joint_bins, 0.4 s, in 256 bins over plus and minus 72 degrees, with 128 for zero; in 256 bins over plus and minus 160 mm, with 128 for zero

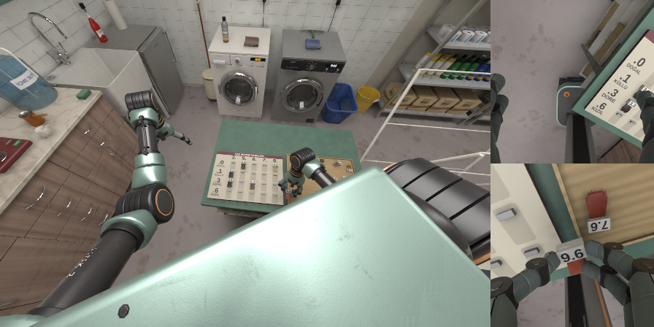R joints -18 27 105 33 -95 142, 282 -335 70, -18 11 -98, -71 -70 5, 21, tips 0 -20 146, 12 20 147, -12 17 146. L joints 44 -17 60 -12 -105 99, 615 91 251, 0 0 -100, 0 -100 0, 126, tips 0 75 145, 12 -74 147, -12 -74 147. Torso joints 945. Base. Head -24 60. Camera 114 -29 830, 45 -20 -87, -41 -91 0

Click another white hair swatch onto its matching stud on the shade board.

135 109 125 109 122 121 13 128 128 128 128 128 128 128 128 128 128 128 128 128 128 128 255 128 128 128 128 128 128 128 128 128 128 128 128 128 128 128
